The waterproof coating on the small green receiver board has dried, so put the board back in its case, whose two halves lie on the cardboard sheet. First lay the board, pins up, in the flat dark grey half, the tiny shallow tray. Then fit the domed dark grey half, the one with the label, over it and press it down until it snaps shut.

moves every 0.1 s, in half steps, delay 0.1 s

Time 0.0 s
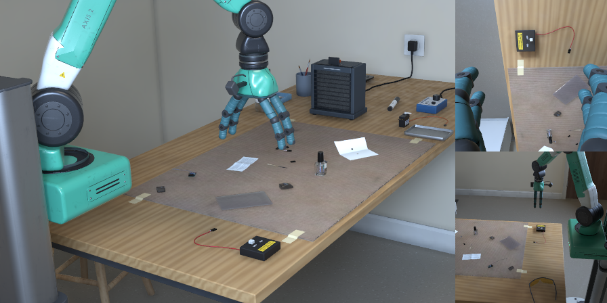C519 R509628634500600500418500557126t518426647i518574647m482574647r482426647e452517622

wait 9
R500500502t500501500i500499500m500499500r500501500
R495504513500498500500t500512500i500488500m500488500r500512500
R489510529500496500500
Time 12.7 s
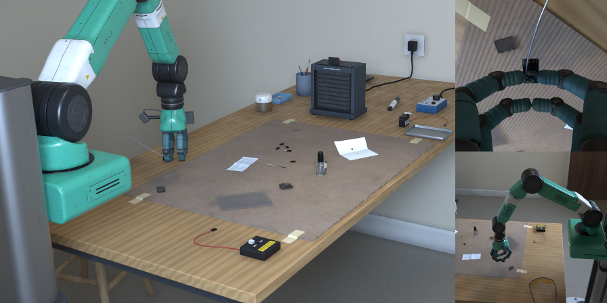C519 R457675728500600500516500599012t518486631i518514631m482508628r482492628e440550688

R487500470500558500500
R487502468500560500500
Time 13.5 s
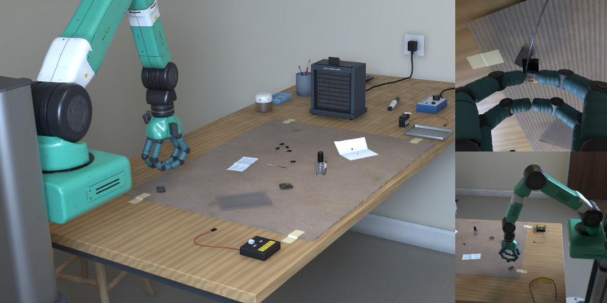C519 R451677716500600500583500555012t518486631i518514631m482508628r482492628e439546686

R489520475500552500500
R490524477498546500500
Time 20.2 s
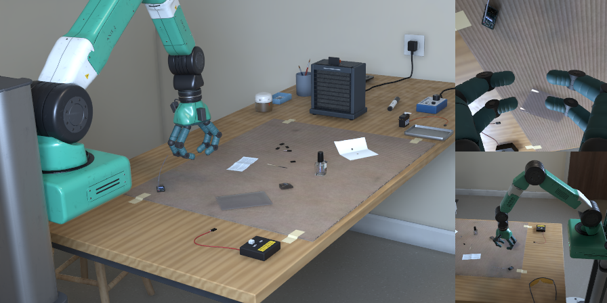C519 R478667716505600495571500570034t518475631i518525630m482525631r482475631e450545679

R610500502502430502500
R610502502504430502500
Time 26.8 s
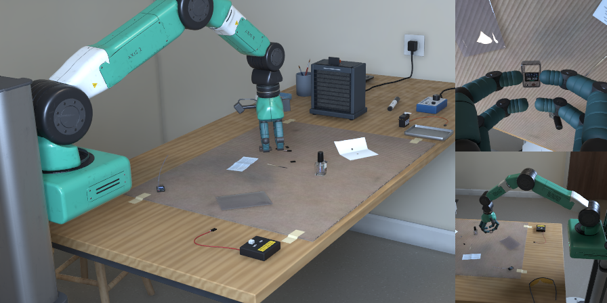C519 R519666722505600500504500600017t518484630i518517630m482512628r482489628e471563676

R396498533495576489500
R396500533493576489500
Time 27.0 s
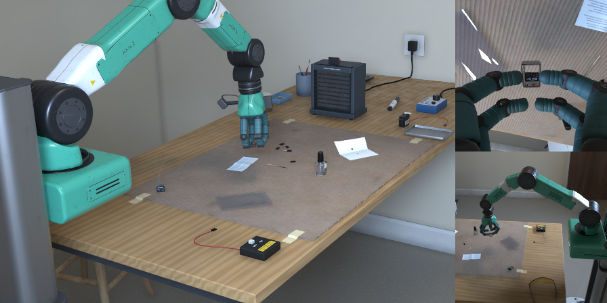C519 R506665726510599496535500594017t518484630i518517630m482512628r482489628e461557681

R396500535493576489500
R396502535491574491500
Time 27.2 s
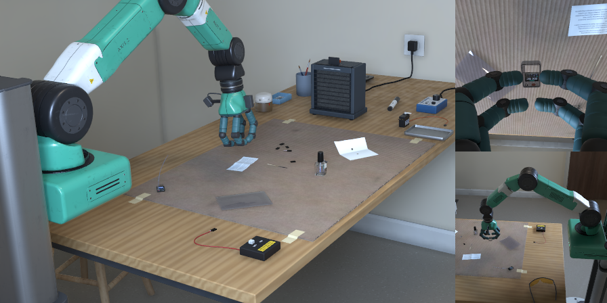C519 R498665728511599493552500585017t518484630i518517630m482512628r482489628e457557683

R396502533491574491500
R398502535489576493500
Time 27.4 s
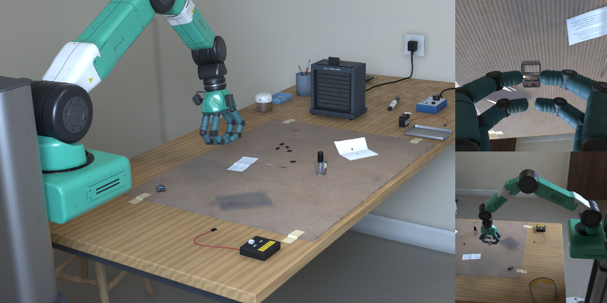C519 R485665732512598485576500565017t518484630i518517630m482512628r482489628e448558690

R398500535488576495500
R398504535488576497500
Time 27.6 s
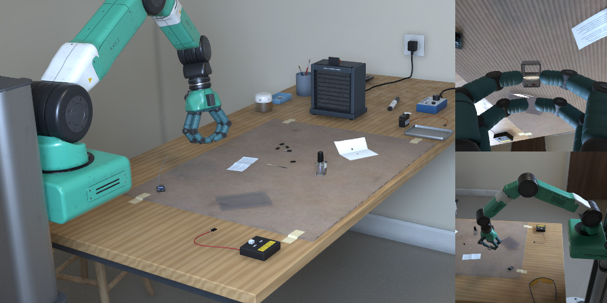C519 R475665736510597479590500543017t518484630i518517630m482512628r482489628e443561694

R400508534488574497500
R410518529488564499500
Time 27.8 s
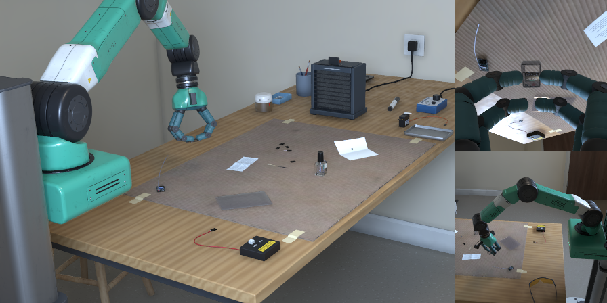C519 R465665739505596473598500518017t518484630i518517630m482512628r482489628e439565697

R423528524490552501500
R446534518494536501500
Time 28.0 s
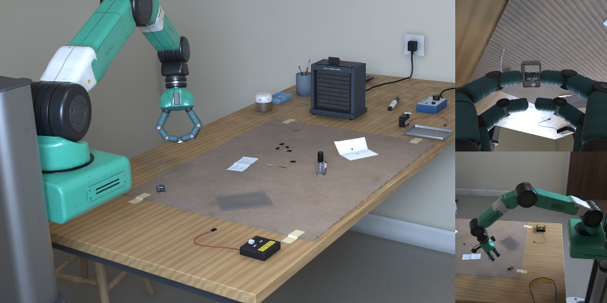C519 R456667742499595468600500497017t518484630i518517630m482512628r482489628e436570701

R464534512496522502500
R483524506498510502500
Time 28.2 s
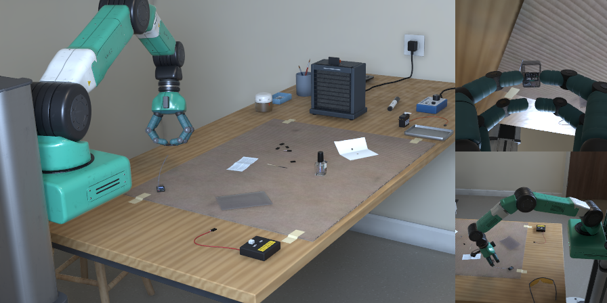C519 R451671743496594467599500486017t518484630i518517630m482512628r482489628e435573702

hold
R500500500
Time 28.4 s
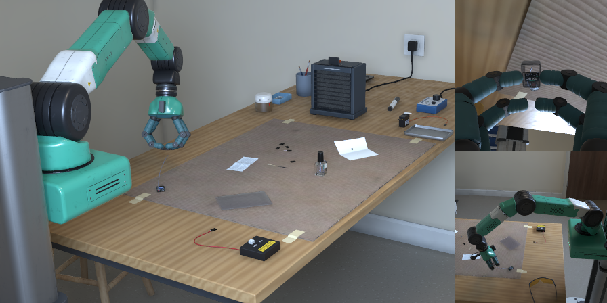C519 R449673744494594466599500483017t518484630i518517630m482512628r482489628e435575703

hold
R500500500
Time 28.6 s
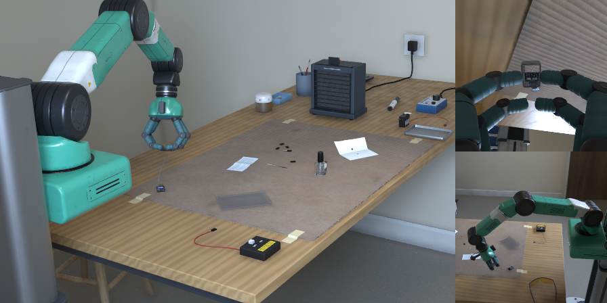C519 R449673744494594466599500483017t518484630i518517630m482512628r482489628e435575703

R500502498
R499506494i500494497
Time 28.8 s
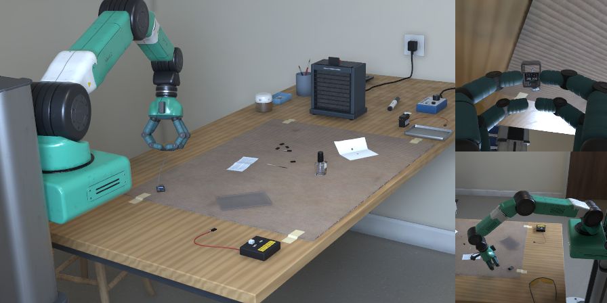C519 R449673744494594466599500483017t518484630i518517630m482512628r482489628e435575703

R499510490
R498516486
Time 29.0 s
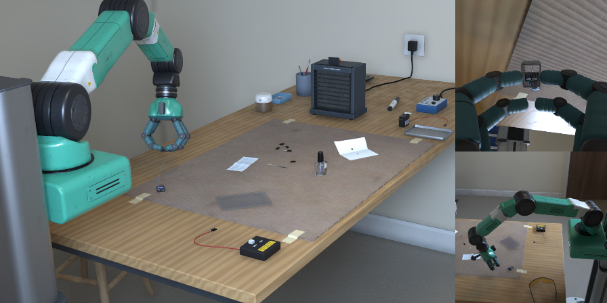C519 R449674743494594466599500483017t518484631i518517630m482512628r482489628e435575703

R496518479
R495520473502496498500
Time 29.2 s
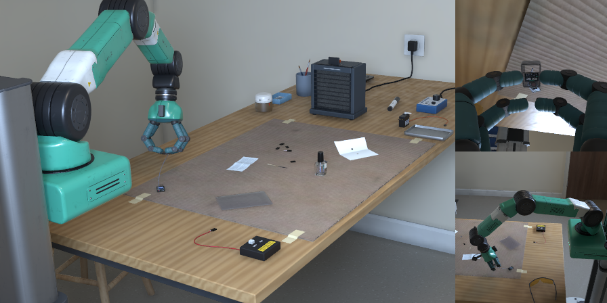C519 R448676741494594466599500483017t518484631i518517630m482512628r482489628e435574702

R493518471504492498500
R491516469506488499500
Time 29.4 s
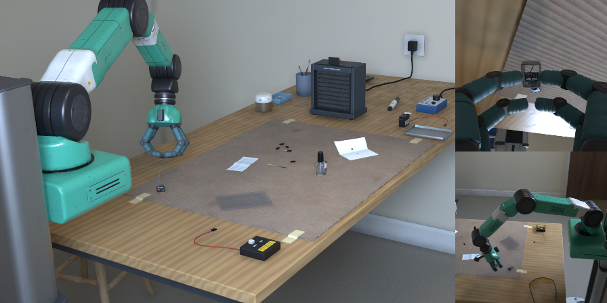C519 R448677739495594467599500485017t518484631i518517630m482512628r482489628e435573702

R491514469506488501500
R491514467506486501500
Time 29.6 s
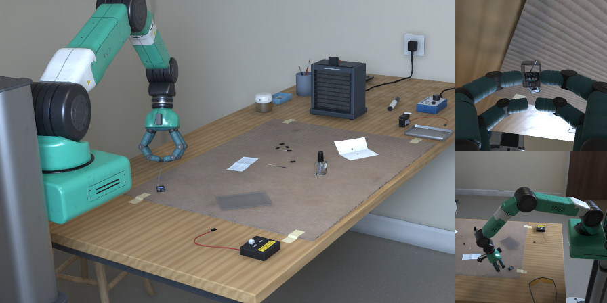C519 R447679736497595469599500489017t518484631i518517630m482512628r482489628e434570701

R493516467508484499500
R495516467510482499500
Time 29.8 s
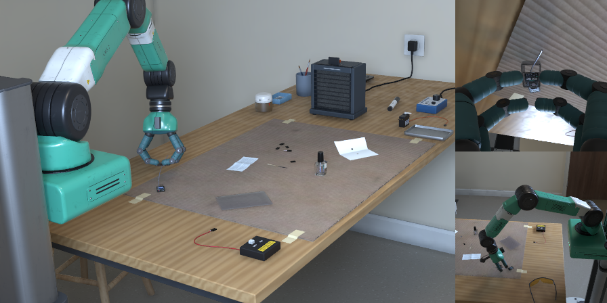C519 R446681732499596472600500495017t518484631i518517630m482512628r482489628e433566700

R497516468510482499500
R497518468512484501500
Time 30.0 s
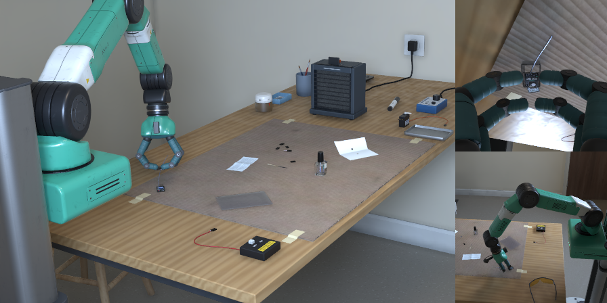C519 R446683728500597475600500502017t518484631i518517630m482512628r482489628e433563698

R497518468514484501500
R499518468516484502500
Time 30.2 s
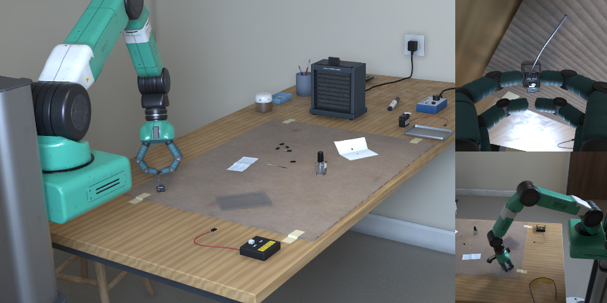C519 R446685725501598480600500507017t518484631i518517630m482512628r482489628e433561697

R501518470514486501500
R503516474514488501500
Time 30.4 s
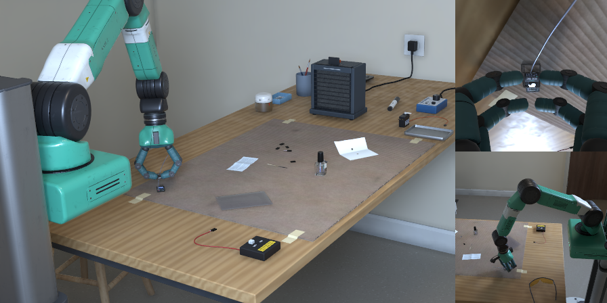C519 R446686722502599485599500512017t518484631i518517630m482512628r482489628e434559696

R504514478512492501500
R504510484508496501500
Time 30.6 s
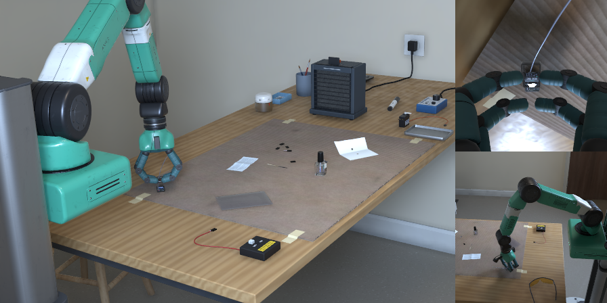C519 R446688720502599489599500516017t518484631i518517630m482512628r482489628e435558695

R503508490504498500500
R502504496502498500500
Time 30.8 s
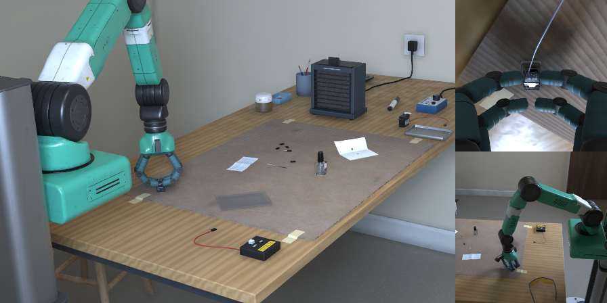C519 R447689719502600491599500516017t518484631i518517630m482512628r482489628e436558695

hold
hold
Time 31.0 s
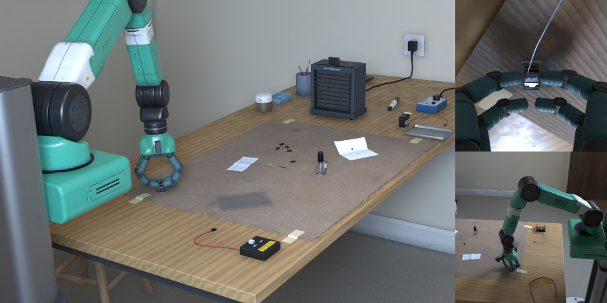C519 R447689719502600491599500517017t518484631i518517630m482512628r482489628e436558695

hold
R500502496502500500500
R501504490504500500500
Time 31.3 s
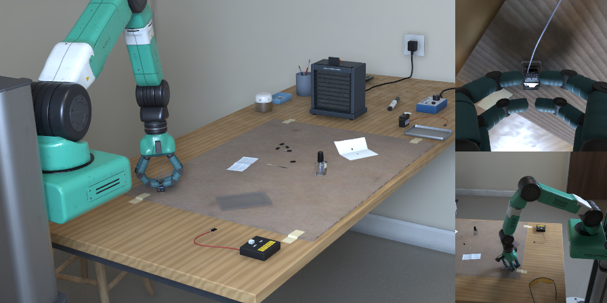C519 R447689719502600491599500517017t518484631i518517630m482512628r482489628e436558695

R501504486506500501500
R501504488508500501500
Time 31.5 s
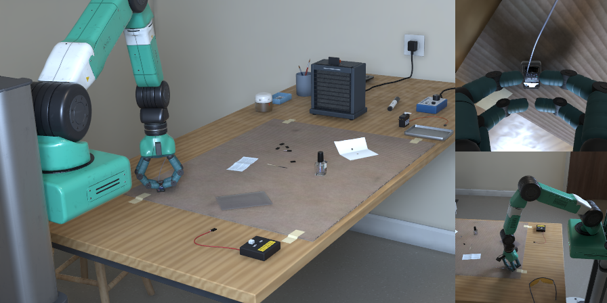C519 R447690718501600494599500517017t518484631i518517630m482512628r482489628e437557694

R501502490506500501500
R501502492506500501500
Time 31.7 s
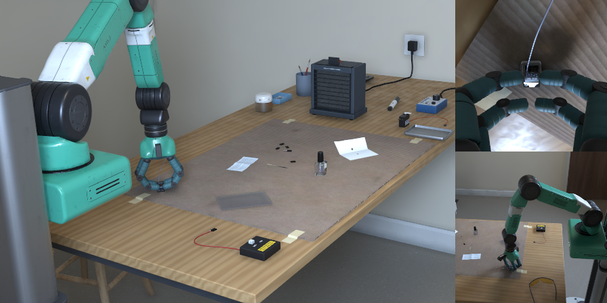C519 R447690717501600496599500517017t518484631i518517630m482512628r482489628e437557694

R500502496
R500502498504500502500
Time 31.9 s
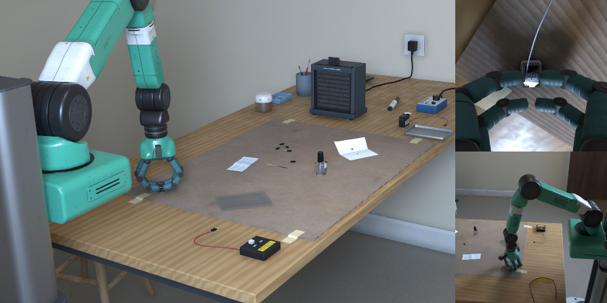C519 R447690716501600498599499517017t518484631i518517630m482512628r482489628e438556693

hold
R500502498502500500500
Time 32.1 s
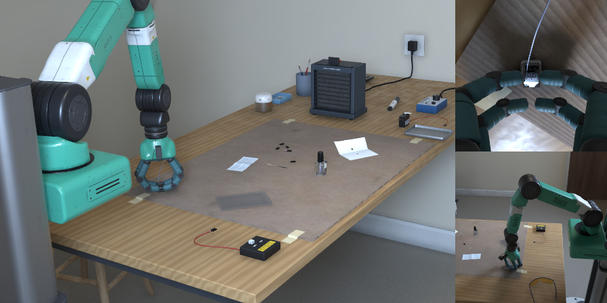C519 R447690716500600499599500517017t518484631i518517630m482512628r482489628e438556693

R500502500502500500500
R500502500502500500500
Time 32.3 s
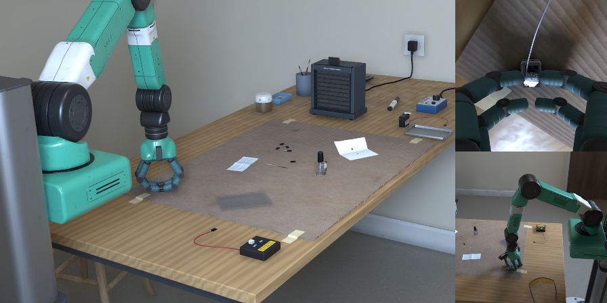C519 R447690716500600499599500517017t518484631i518517630m482512628r482489628e438556693

R500502500
R500502500
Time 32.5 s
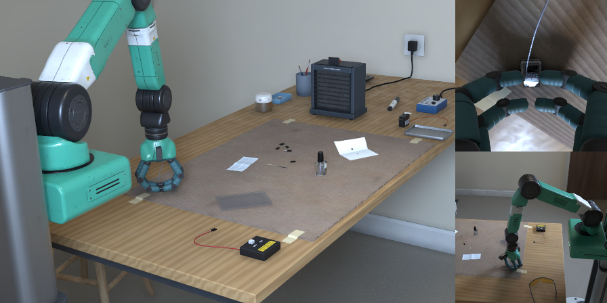C519 R447690716500600500599500517017t518484631i518517630m482512628r482489628e439556693

R500502500
Ri500496499
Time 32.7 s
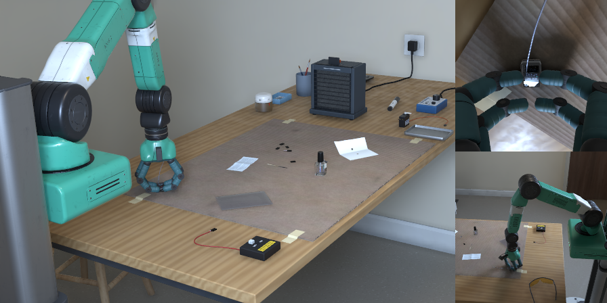C519 R447691716500600500599500517017t518484631i518517630m482512628r482489628e439556693

Rt500501500i500499500
Rt500499500i500501500m500501500r500499500
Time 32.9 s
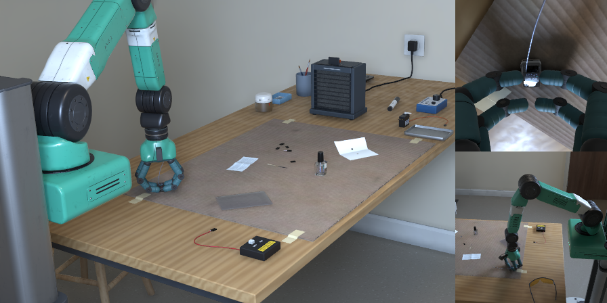C519 R447691716500600500599500517018t518484631i518518630m482512628r482489628e439557693

Rt500496500i500503500m500504500r500497500
Rr500496500
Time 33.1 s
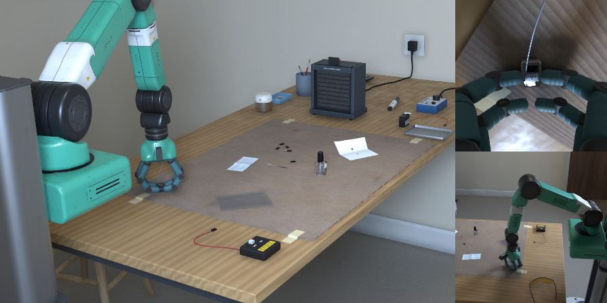C519 R447691716500600500599500517019t518483631i518518630m482512628r482488628e439556693

Rr500497500
Ri500499500m500503501r500496501
